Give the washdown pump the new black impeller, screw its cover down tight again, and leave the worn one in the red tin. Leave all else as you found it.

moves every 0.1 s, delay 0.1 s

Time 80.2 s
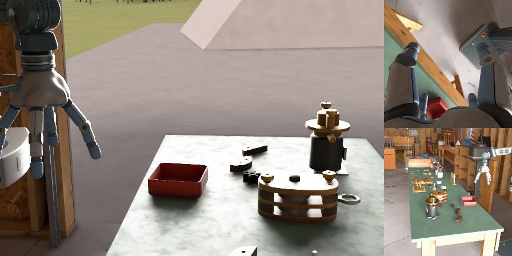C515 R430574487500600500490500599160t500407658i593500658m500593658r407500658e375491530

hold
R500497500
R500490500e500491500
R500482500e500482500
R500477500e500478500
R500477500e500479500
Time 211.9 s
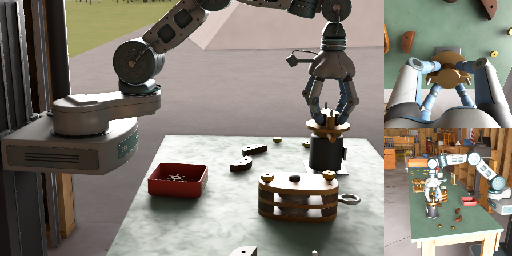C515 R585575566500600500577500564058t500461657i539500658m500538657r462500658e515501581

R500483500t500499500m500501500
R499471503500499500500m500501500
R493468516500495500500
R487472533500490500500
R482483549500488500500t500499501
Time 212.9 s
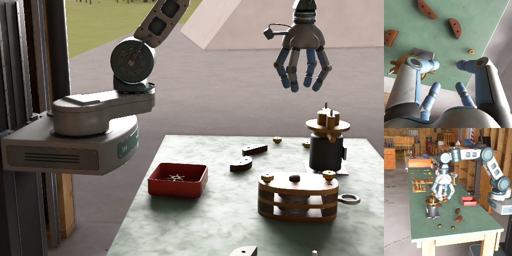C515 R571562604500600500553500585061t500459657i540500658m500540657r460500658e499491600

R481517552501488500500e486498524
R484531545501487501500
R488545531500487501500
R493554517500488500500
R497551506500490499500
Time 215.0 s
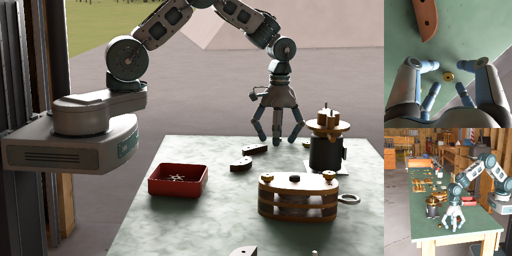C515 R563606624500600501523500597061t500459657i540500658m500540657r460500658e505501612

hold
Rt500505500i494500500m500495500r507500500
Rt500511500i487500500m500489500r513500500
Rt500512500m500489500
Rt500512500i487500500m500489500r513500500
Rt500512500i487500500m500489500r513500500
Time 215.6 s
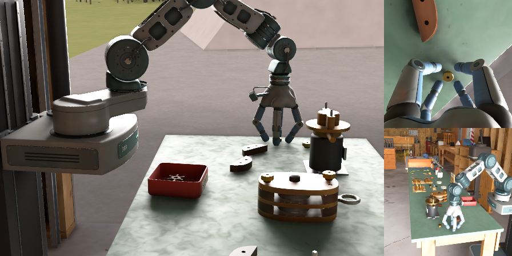C515 R564606624500600501523500597041t500470657i529500658m500530657r471500658e505501612

Rt500511500i492500500m500489500r506500500
Rt500505500i494500499m500496500r506500499
Ri499500499m500495500r501500499
Rt500509495i484500492m500486493r516500492
Rt500518490i471500483m500473484r529500483
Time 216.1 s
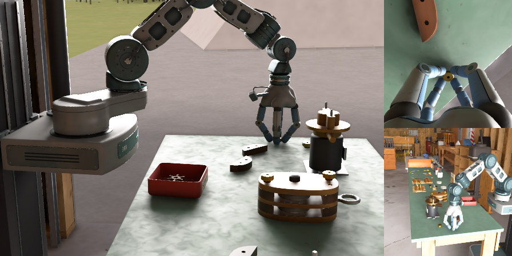C515 R564606624500600501523500597022t500480658i521500658m500521658r479500658e505501612

R500497500t500524486i464500476m500466477r536500476
R500486500t500524485i463500474m500465475r537500474e492497501
R500472500500499500500t500525485i462500472m500464474r538500473
R499456500500492500500t500524485
R500443499500485500500i461500472m500463473r539500472
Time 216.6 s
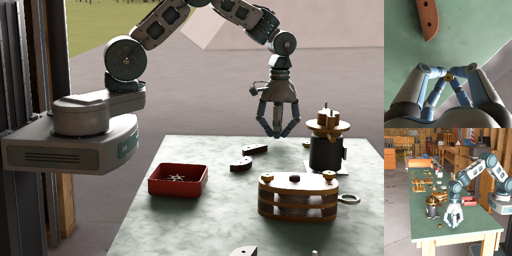C515 R563598624500600501521499598017t500482656i518500657m500519657r482500657e500497611

R500437499500481500500t500525484i461500471
R501436498500479500500
R504438489499479500500
R508444476499479501500i460500470m500462471r539500470
R512460460500479501500
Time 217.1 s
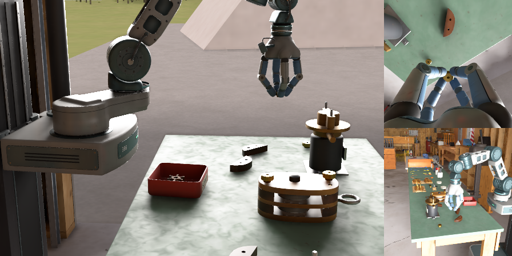C515 R564565621501600500485500599017t500483656i518500657m500519657r482500657e494488606

R517477446500479501500e512500475
R519490439500479500500e516503473
R519497438500479500500r540500470e518503470
R519500437500479500500e519504468
R520501437500479500500e521507467
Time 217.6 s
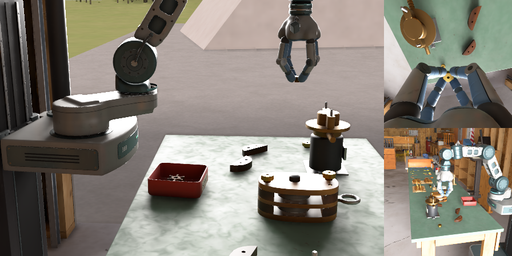C515 R573556592500600500448500586017t500483656i518500657m500519656r482500657e502489590

R519501438500479500500e521509467
R518500441500480500500e521510467
R516500449500483499500e518510470
R512501460500487499500
R508504475500492500500
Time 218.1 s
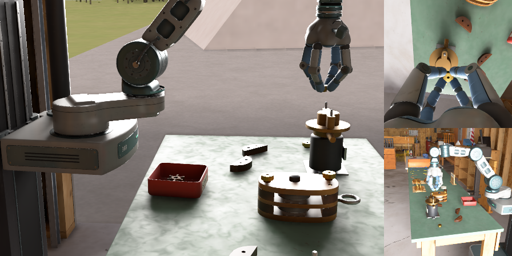C515 R582556561500600501422500563017t500483656i518500657m500519656r482500657e512495574

R504506487500496500500
R502505495
hold
hold
R500499500
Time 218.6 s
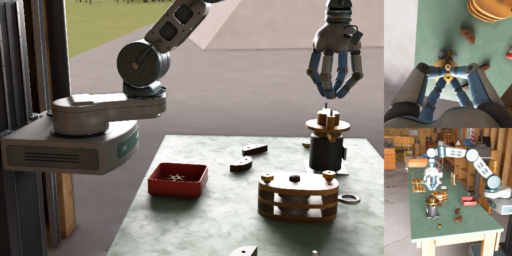C515 R584558556500600501419500558017t500483656i518500657m500519656r482500657e514496571

R500499499
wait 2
Rm500461470
hold
R500501500
R500505500
R500510500
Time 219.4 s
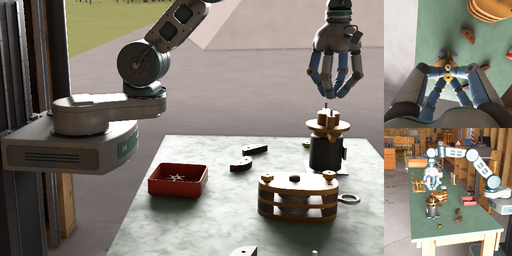C515 R584559556500600501419500558017t500483656i518500657m500519656r482500657e514496571

R499512500
R500511500
R500508500
R500507501
R500506501
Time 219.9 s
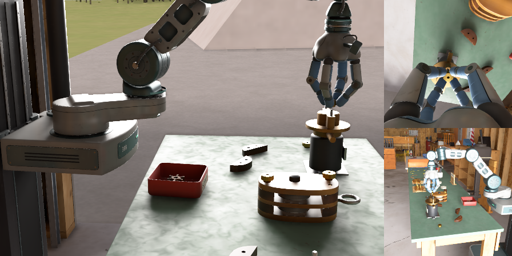C515 R584564556500600501419500558017t500483656i518500657m500519656r482500657e514496572

R500505500
R500505499
R500506500
R500507500
R500507500
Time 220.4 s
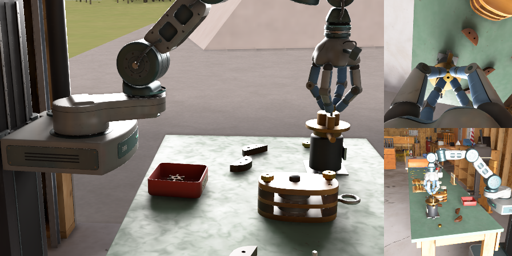C515 R584568556500600501419500558017t500483656i518500657m500519656r482500657e514497572

hold
R500502500
hold
hold
R500502500499514500500
R500502500499530500500
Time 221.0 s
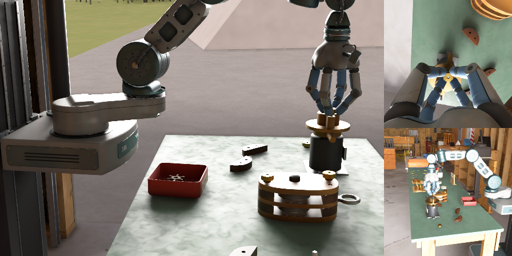C515 R584569556500600500423500564017t500482656i518500657m500519656r482500657e514497573

R500502499500544500500
R500502499500553500500i459499469m501461469
R500502499500558500500
R500502499500560500500e500506504
R500502500500560500500
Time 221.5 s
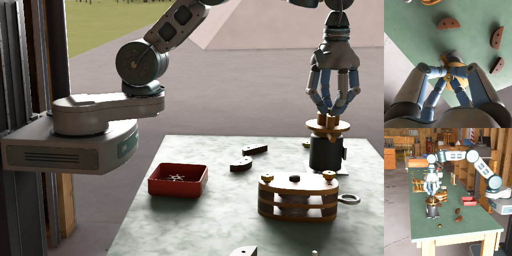C515 R584569556500600500507500600017t500482656i518500657m500519656r482500657e514498574

R500502500500559500500
R500502500500559500500
R501502499500559500500
R501502499500560500500
R501502499501560500500
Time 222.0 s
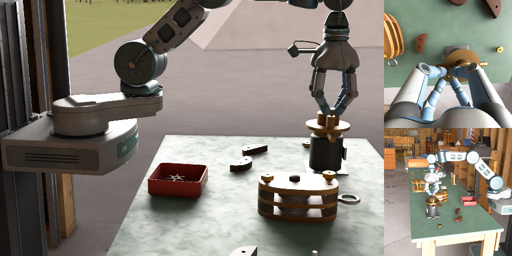C515 R584569556500600500591500541017t500482656i518500657m500519656r482500657e514499575

R501502499501559500500e501507502
R501501499500559500500
R501501499500559500500
R501502499500559500500
R501501499500559500500
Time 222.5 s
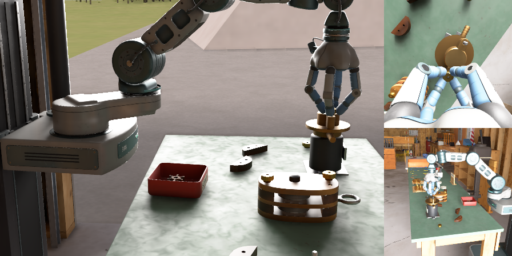C515 R584569556500600500579500439017t500482656i518500657m500518656r482500657e515501577

R501501499500560500500
R501501499500560500500
R501501499500559500500
R501501499500559500500
R500501499500559499500
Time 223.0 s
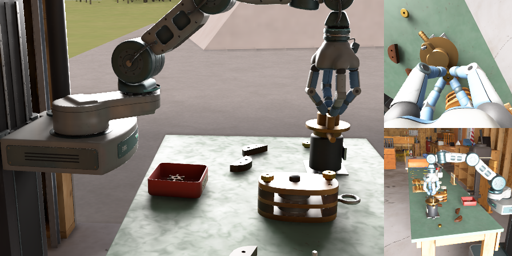C515 R584569556500600500483500401017t500482656i518500657m500519656r482500657e515503577

R500501499500559499500i459499468m501460468r540499469
R500501499500559500500i459499468r540499469
R500501499501559500500i459499468r540499469
R500501499500557500500i459499468m501460468r540499469e501506501
R500501499500549500500i459499468m501460468r540499469
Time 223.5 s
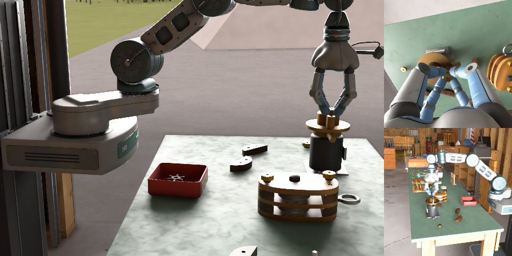C515 R584569556500600500405500468017t500482656i518500657m500518656r482500657e515505577

R500501499500542500500i459499468m501460468r540499469
R500501499500537500500i459499468m501460468r541499469e501509503
R500501499500531500500i459499468m501460468r540499469
R500501499500524500500i459499468m501460468r541499469e506526508
R500501499500520500500i459499468m501460468r540499469
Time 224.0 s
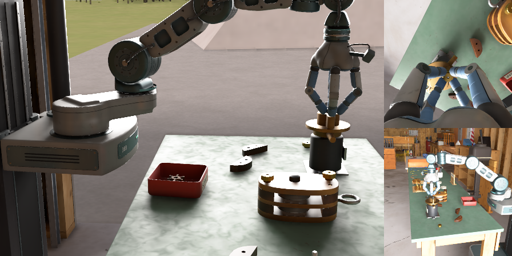C515 R584569556500600500405500530017t500482656i518500657m500519656r482500657e516512580

R500501499500519499500i459499468m501460468r541499469
R500501499500519500500i459499468m501460468r540499469
R500501499500519500500i459499468m501460468r540499469
R500501499500513500500i459499468m501460468r540498469
Ri459498468m501460468r541498469
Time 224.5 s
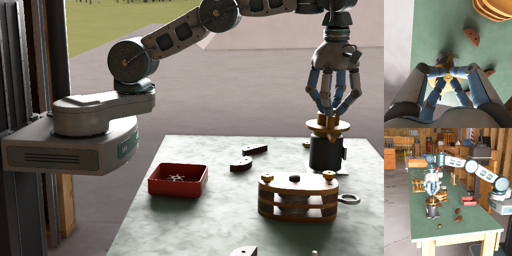C515 R584569556501600501420500559017t500482656i518500657m500519656r482500657e519514581

Ri459498468m501460468r541498469
Ri459498468m501460468r541498469
Rt500522487i464499474m501465474r536499475
Rt500510495i483499491m500484491r516499491
R500501499500498500500t500499500i501500500m500501500r499500500
R500501499500493500500t500497500i503500500m500503500r497500500
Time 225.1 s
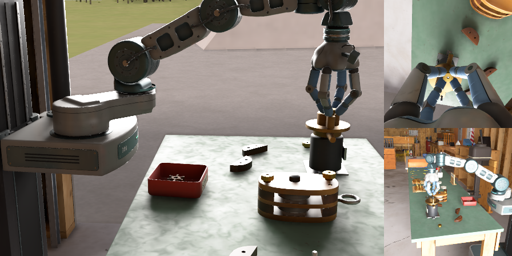C515 R584569556501600500420500559019t500481656i519500657m500520656r481500657e519513581

R500501499500487500500t500496500i505500500m500504500r496500500e504498501
R500501500500471500500t500494500i507500500m500506500r494500500
R501500500499454500500t500494501m500506501r494500500
R500500501499444500500m500503501r496500500
R500499501500441500500
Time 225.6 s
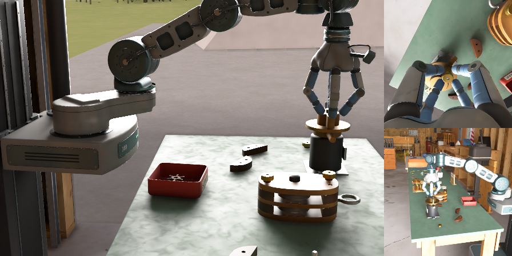C515 R584569556500600500400500501034t500474657i526500657m500527657r473500657e518513581

R500499501500441500500
R500499500500441500500
R500499500500441500500e498507497
R500499499501442500500
R500500500500442500500
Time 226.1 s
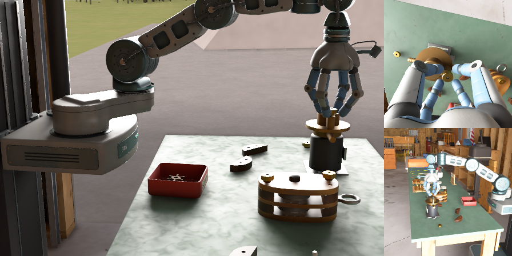C515 R584569556500600500454500411034t500473657i527500657m500527657r473500657e516512579

R500499499500441500500
R500501499500441500500e499496498
R500501500500442500500
R500500501500442500500e499495501
R500500499500442500500
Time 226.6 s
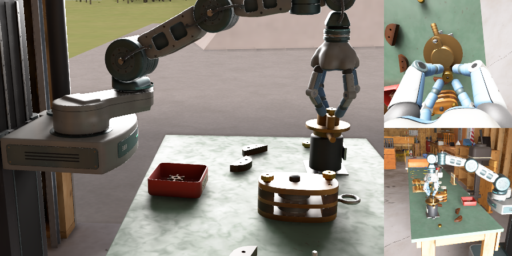C515 R584569556500600500557500418034t500473657i527500657m500527657r473500657e516513578

R500500499500441500500e499498500
R499499499500441500500
R499499501500443500500
R500500499500445500500e500502498
R500501500500445500500e500500501
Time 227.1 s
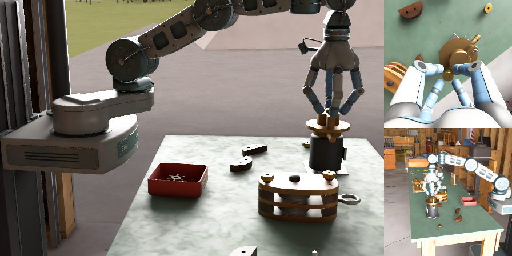C515 R584569555501600500600499510034t500473657i527500657m500527657r473500657e516512576

R500500502500443500500
R500499500500442500500
R500501498500442500500
R500500500500441500500e502500492
R499500500500441500500
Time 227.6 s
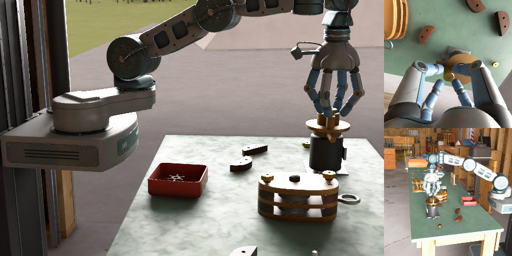C515 R584569556500600500539500592034t500473657i527500657m500527657r473500657e517513572

R500500500500442500500
R500499499500442500500
R500500500500442500500
R500500500500442500500
R500500500501442500500
